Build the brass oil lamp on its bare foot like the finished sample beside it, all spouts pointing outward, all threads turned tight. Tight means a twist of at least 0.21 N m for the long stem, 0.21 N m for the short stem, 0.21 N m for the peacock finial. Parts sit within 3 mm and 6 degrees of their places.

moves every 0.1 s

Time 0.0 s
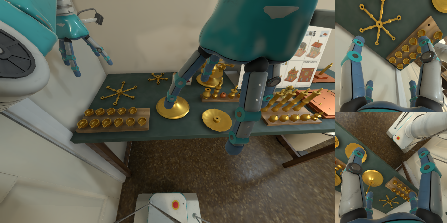C549 R520526285501600500400501499126t500427623i572500623m500572623r428500623e590480299 L434540349501600500600499501126t500573623i573500623m500427623r427500623e448510282 E499549

R500499499 L500498499t500499500i499500500m500501500r501500500
L501498499501501500500t500491500i491500500m500509500r509500500
L503498499504502500500t500488500i488500500m500512500r512500500
L508497498507505501500t500489500i489500500m500511500r511500500
L513495498511508501500t500492500i489500500m500511500r511500500e504515485
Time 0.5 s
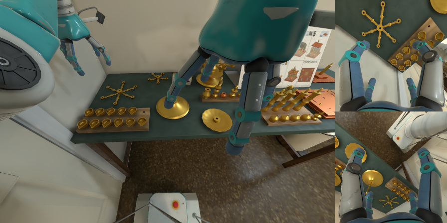C549 R520526285501600499400501499126t500427623i572500623m500572623r428500623e590480299 L436539349500600508600500495108t500560623i561500623m500439623r439500623e449512280 E499549

L513496498509507501500t500494500i489500500m500511500r511500500e500514486
L506498498504504500500t500495500i489500500m500511500r511500500
Lt500495500i489500500m500511500r511500500
L500499499500500500500t500494500i489500500m500511500r511500500
Lt500492500i489500500m500511500r511500500
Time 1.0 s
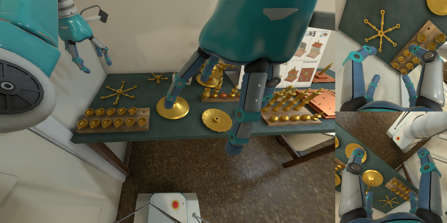C549 R520526285501600499400501499126t500427623i572500623m500572623r428500623e590480299 L439539349500599514599501490083t500552624i545500624m500455624r455500624e449516276 E499549

Lt500492500i488500500m500512500r512500500
Lt500491500i488500500m500512500r512500500
Lt500492500i488500500m500512500r512500500
Lt500489500i489500500m500511500r511500500
L500497499t500488500i494500500m500506500r506500500
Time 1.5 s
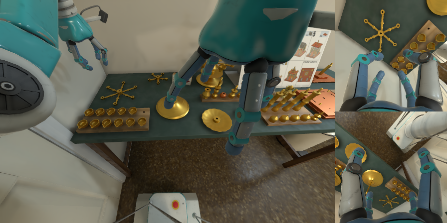C549 R520526285501600499400501499126t500427623i572500623m500572623r428500623e590480299 L439539349500599514599501490053t500538624i529500624m500471624r471500624e449516276 E499549

Lt500487500i495500500m500505500r505500500
Lt500495499i492500498m500508498r508500498
Lt500485495i477500490m500523490r523500490
Lt500495499i494500498m500506498r506500498
Lt500487496i487500494m500513494r513500494
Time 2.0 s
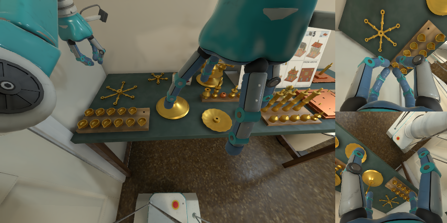C549 R520526285501600499400501499126t500427623i572500623m500572623r428500623e590480299 L439538349500599514599501490022t500522621i514500619m500486619r486500619e449516276 E499549

L503497501501501500500t500503503i512500505m500488505r488500505
L510493505502504500500t500504502
L519487511504508499500e499496505
L529483515506512499500e497494508
L537479517506516499500e498491509
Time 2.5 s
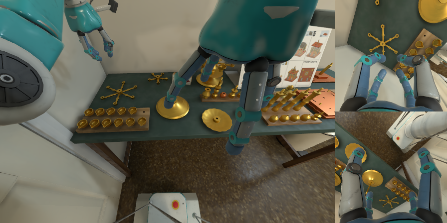C549 R520526285501600499400501499126t500427623i572500623m500572623r428500623e590480299 L449532354504598520597502476036t500525623i524500623m500476623r476500623e449514278 E499549

L546476517507520500500i501500500m500499500r499500500e499487511
L553476514507522500500e499486512
L558477510506524500500e499484513
L559479505505525500500e499482514
L559484498503525501500e499481514
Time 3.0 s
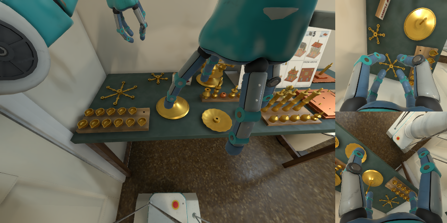C549 R520526285501600499400501499126t500427623i572500623m500572623r428500623e590480299 L480521360513595527577507437036t500525623i525500623m500475623r475500623e449505285 E499549

L555490492501524503500e499480514
L549496488499523503500e499479514
L540502485496521504500e498478513
L531507484495518505500e499478512
L521509485494514506500e499479510
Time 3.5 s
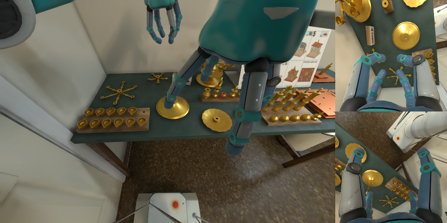C549 R520526285501600499400501499126t500427623i572500623m500572623r428500623e590480299 L501522354514597518549509413036t500525623i525500623m500475623r475500623e449493293 E499549

L512511487493511506500e498479509
L505511489493508505500e498481508
L499510492494505505500e497483507
L495508494495503505500e498485506
L493506497495502504500e498487504
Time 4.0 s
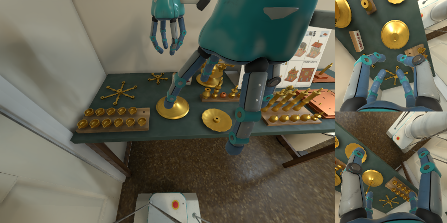C549 R520526285501600499400501499126t500427623i572500623m500572623r428500623e590480299 L502529349503600504535502406036t500525623i525500623m500475623r475500623e448483297 E499549

L493504498496501503500e499489504
L493503499497500503500e500492502
L495501499e499494502
hold
L499498499500499500500
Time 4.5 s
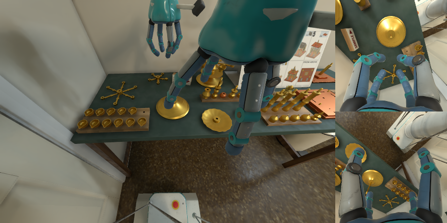C549 R520526285501600499400501499126t500427623i572500623m500572623r428500623e590480299 L500530348500600500535500406036t500525623i525500623m500475623r475500623e447479298 E499549

L500498499
hold
hold
B499500500
B493500502
B484500505
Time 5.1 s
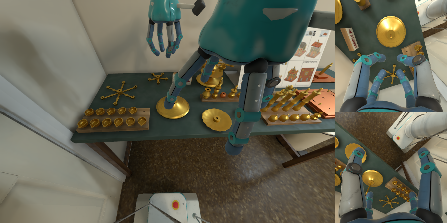C549 R520526285501600499400501499126t500427623i572500623m500572623r428500623e590480298 L500530348500600500536500407036t500525623i525500623m500475623r475500623e447479297 E499549

B475500509
B466500512
B458500516
B450500519
B444500521
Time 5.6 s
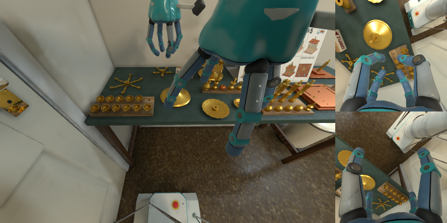C549 R520526284501600499400501499126t500427623i572500623m500572623r428500623e590480298 L500530348500600500536500407036t500525623i525500623m500475623r475500623e447479297 E499549

B439500523
L499498498 B435501526
B433501528
B432500532
B433500534
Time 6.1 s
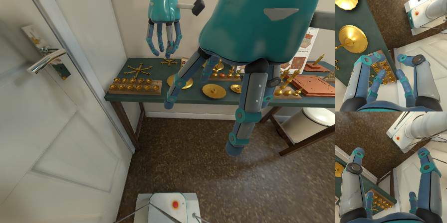C549 R520526285501600499400501499126t500427623i572500623m500572623r428500623e590480299 L500530348500600500536500407036t500525623i525500623m500475623r475500623e446479298 E499549

B435500534
R500499500 B438500535
L500499500 B442500535
B448500534
B455501532
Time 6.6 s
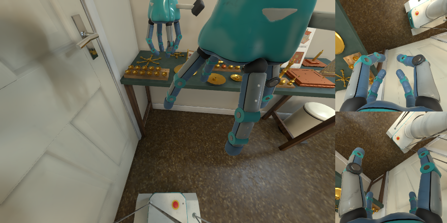C549 R520526285501600500400501499126t500427623i572500623m500572623r428500623e590480299 L499530348500600500536500407036t500525623i525500623m500475623r475500623e447479299 E499549

B462501530
B471501529
B481501526
B490502520
B498502511
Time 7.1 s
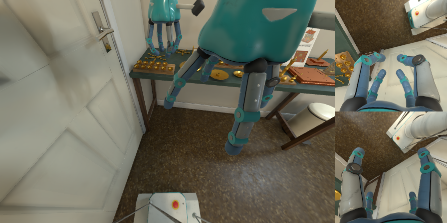C548 R520526285501600500400501499126t500427623i572500623m500572623r428500623e590480299 L499530349500600500536500407036t500525623i525500623m500475623r475500623e447479299 E499549

L501500501 B505503499
B511503484
B516503469
R501499499 L501498499 B521502453
L502499500 B526500443
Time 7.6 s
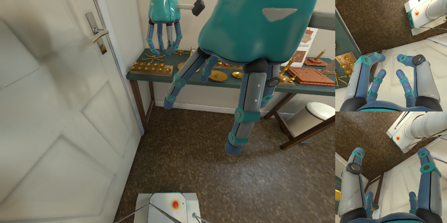C549 R520526285501600500400501499126t500427623i572500623m500572623r428500623e591480299 L500530348500600500536500407036t500525623i525500623m500475623r475500623e447479299 E499549

B531499435
L501500501 B535497430
L501499500500501500500 B538494426
R501499500 B541492427
B544489434
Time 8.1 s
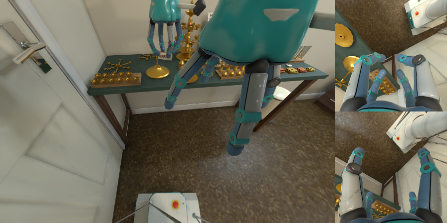C549 R521526285501600500400501499126t500427623i572500623m500572623r428500623e591480299 L500530348500600500535500406036t500525623i525500623m500475623r475500623e448479298 E499549

L500500501 B546487440
B548485443
B548483443
B547481443
B547479444
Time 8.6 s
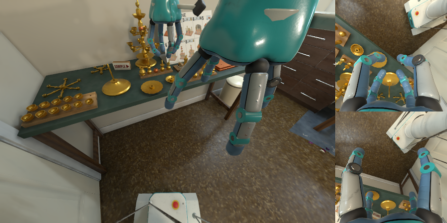C549 R521526285501600499400501499126t500427623i572500623m500572623r428500623e591480299 L500530348500600500535500406036t500525623i525500623m500475623r475500623e448479298 E499549

B548477447
B548475450
B546473452
B543472456
B540470463
